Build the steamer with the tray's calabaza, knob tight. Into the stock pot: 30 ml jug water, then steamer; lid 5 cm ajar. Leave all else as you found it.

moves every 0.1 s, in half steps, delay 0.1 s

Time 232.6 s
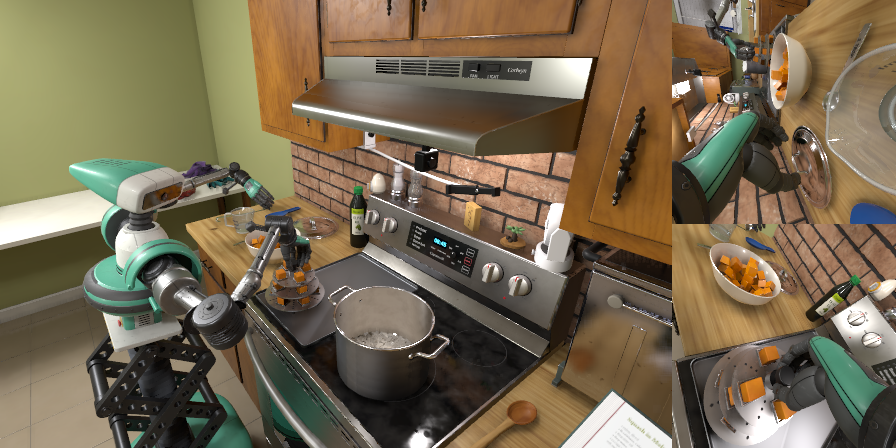C525 R459660520499600499527501596019t515531623i522564625m504564625r487560622l472562609e432636419 L418667664562576521462506592046t515487625i521427625m504425625r487424621l473425609e315640632

R510378489500522500500m500492497r500499499 L567494498479446516500t501495499i500504499m500503499r500503500
R517382479500526500500 L565496499476446515500t501500500i500501500m500501500e543478494
R525392469500526500500 L568496500474448512500t500497500i500501500e551476492
R536402458500526500500e500470509 L568498500474448510500t501488498i500505499m500502500e554480489
R547416444500526500500 L568500500473448508500t500498500i500501500m500501500e555486486
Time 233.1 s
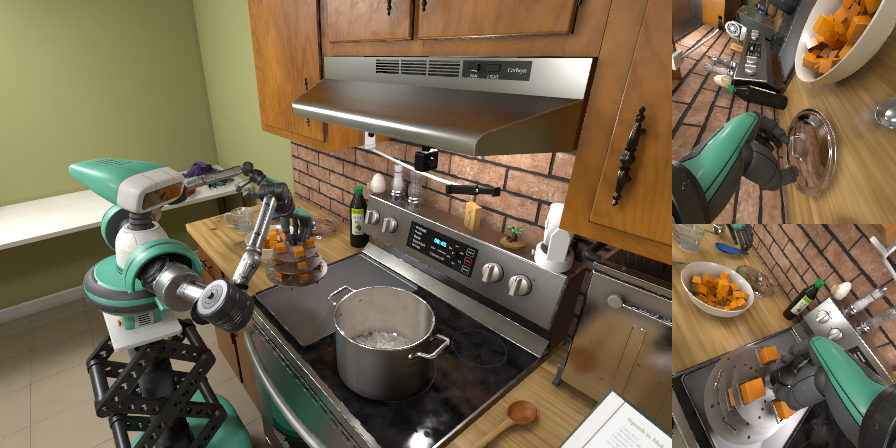C525 R463633515499600500546500589018t514530624i522564625m504564625r487559621l472561609e435628423 L435667664539588526424515564035t515478624i521429625m504428625r487428621l473425609e328635630

R555426433499526498500 L568496500471446504500i500498500e556482483
R561442426499524498500 L566496501471446500500m500499500
R564456423499526498500 L564498502472448497500
R567466419499526498500 L565502503473448494500
R570476418497526499500 L563508504473448493500
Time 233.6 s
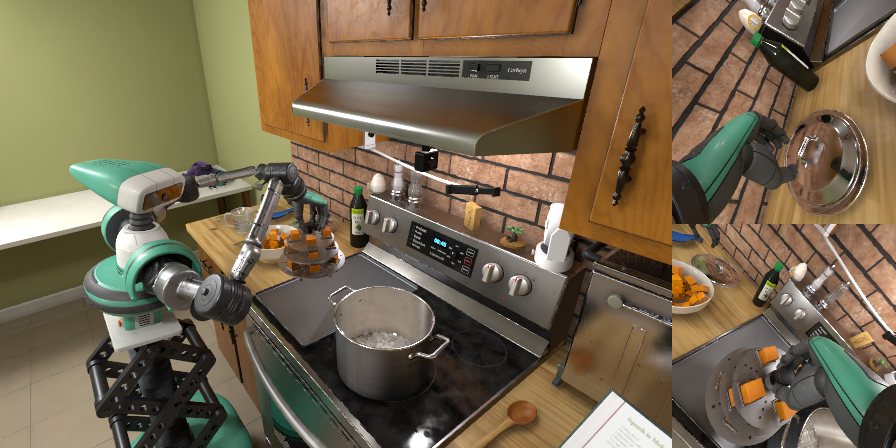C525 R479618497499600501566500576018t514530624i522564625m504563625r487559621l472561609e433626422 L452667663527595517405524518034t515477624i521429625m504429625r487428621l473425609e343632625

R570484418497526499500 L554522504474448490500
R570490418499526498500 L543534503475450489500
R570492418499526498500 L523538503484464490500e513498494
R568494417499526498500 L505534502492480493500
R569494419497526499500 L496522502497492497500
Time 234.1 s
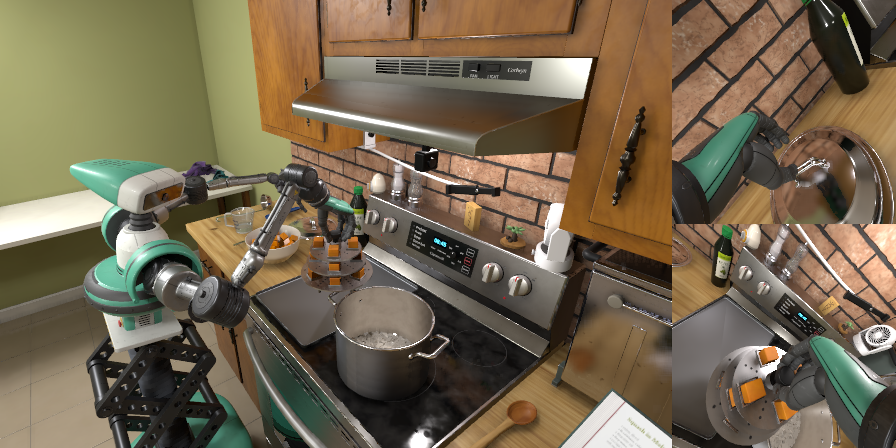C525 R498616475499600501581501558018t514530624i522564625m504563625r487559621l472561609e432626421 L464674663529595509408530476034t515478624i521429625m504428625r487428621l473425609e349632621

R569494419497526499500
R570494418499526498500e512488517
R570496418498524496500
R569498420498524496500t504524491m500492496
R563496426497524497500
